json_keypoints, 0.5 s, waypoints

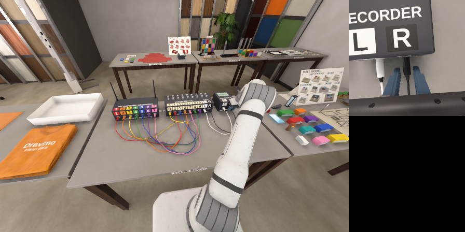R 669 -411 898, 33 1 -94, 1 -100 0, 24. Base. Camera 7 139 1491, 73 -10 -68, -13 -99 0
{"arm": {"points": [628.9, -411.7, 1011.6, 668.4, -389.2, 898.4, 668.7, -432.7, 898.3]}, "base": [0.0, 0.0, 0.000]}

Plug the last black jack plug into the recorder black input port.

{"arm": {"points": [582.2, -412.9, 1094.9, 621.7, -372.4, 981.8, 622.4, -451.9, 981.5]}}
